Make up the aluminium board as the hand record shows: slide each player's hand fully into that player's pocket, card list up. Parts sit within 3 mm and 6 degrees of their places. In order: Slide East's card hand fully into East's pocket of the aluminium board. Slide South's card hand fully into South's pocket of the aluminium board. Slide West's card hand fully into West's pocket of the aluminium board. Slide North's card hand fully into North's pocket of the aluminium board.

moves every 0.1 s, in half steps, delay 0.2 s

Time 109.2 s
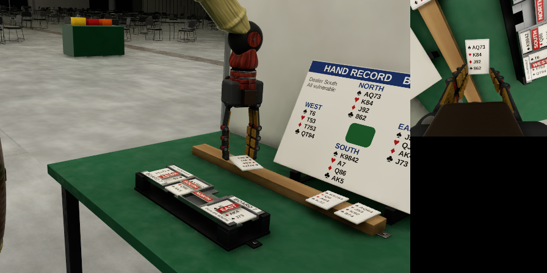C516 R524586500500600498403500477056e450448469

R516498453500576500500
R518498453500576498500
R516500455500576498500
R514502459500570498500
R512506463500562498500
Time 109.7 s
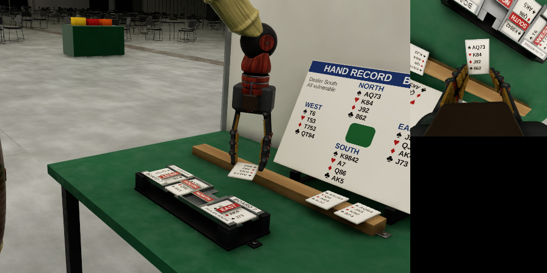C516 R529587489499600499408500539056e453449463

R507514474500544498500
R499522482500524500500
R487518487500510500500
R479510485
R483500489
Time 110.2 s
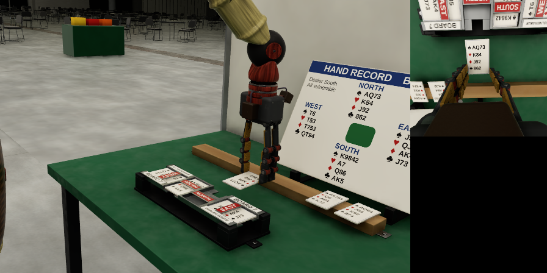C516 R532591480500600500437500578056e455452458

hold
hold
hold
hold
R496496500
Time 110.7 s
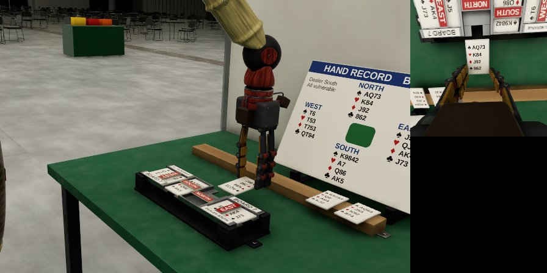C516 R530592478500600500437500578056e455451457

R494496500
R494496502
hold
hold
hold
